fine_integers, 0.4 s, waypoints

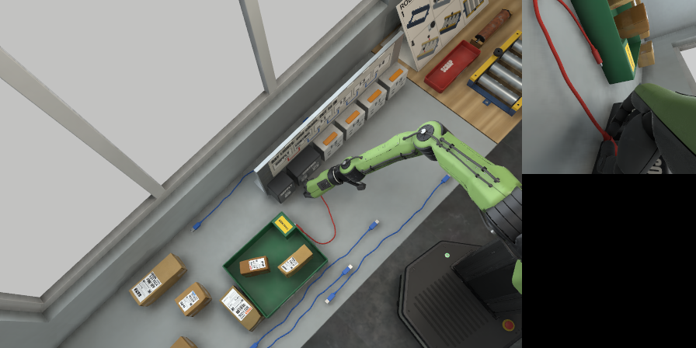R 303 -655 37, 6 -57 -82, 100 9 1, 1, tips 18 34 107, 19 57 108, 7 45 63, -10 42 57. Base. Camera 549 -199 1621, -7 -36 -93, -81 56 -15
30317,-65500,3729,17752,19422,-5426,146,1787,3420,10688,1860,5657,10834,676,4476,6338,-1043,4247,5663,0,0,0

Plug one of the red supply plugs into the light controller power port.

30458,-65991,3008,17153,19526,-4578,40,1789,3920,10396,1942,5190,10606,678,4474,6346,-1045,4244,5671,4,-1,0
